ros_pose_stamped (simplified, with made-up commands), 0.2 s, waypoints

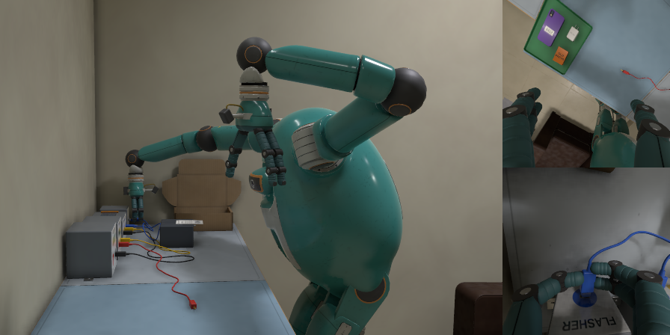R 531 -553 795, -3 16 -99, -11 98 16, 8, tips 0 -11 127, 12 13 130, -12 15 132. L 265 472 1092, 0 0 -100, 50 -87 0, 126, tips 0 75 145, 12 -74 147, -12 -74 147. Base. Camera 452 1601 1224, -16 -98 -10, -99 16 1
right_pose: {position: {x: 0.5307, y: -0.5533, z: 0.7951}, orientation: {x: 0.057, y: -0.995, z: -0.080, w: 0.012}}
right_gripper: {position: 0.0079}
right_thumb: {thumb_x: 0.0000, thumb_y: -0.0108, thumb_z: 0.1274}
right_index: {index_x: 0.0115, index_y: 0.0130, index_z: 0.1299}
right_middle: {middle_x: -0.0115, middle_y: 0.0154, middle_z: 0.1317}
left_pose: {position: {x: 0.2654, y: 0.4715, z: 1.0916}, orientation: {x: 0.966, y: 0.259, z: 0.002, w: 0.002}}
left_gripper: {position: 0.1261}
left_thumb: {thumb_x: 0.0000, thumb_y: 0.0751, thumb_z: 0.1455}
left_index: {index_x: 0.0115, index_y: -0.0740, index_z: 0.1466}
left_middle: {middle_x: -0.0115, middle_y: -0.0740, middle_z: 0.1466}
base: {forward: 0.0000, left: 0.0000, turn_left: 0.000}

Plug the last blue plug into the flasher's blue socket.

right_pose: {position: {x: 0.5288, y: -0.5531, z: 0.7953}, orientation: {x: 0.070, y: -0.991, z: -0.112, w: 0.005}}
right_gripper: {position: 0.0000}
right_thumb: {thumb_x: 0.0000, thumb_y: 0.0091, thumb_z: 0.1126}
right_index: {index_x: 0.0115, index_y: -0.0074, index_z: 0.1174}
right_middle: {middle_x: -0.0115, middle_y: -0.0079, middle_z: 0.1165}
left_pose: {position: {x: 0.2656, y: 0.4716, z: 1.0916}, orientation: {x: 0.966, y: 0.259, z: 0.002, w: 0.002}}
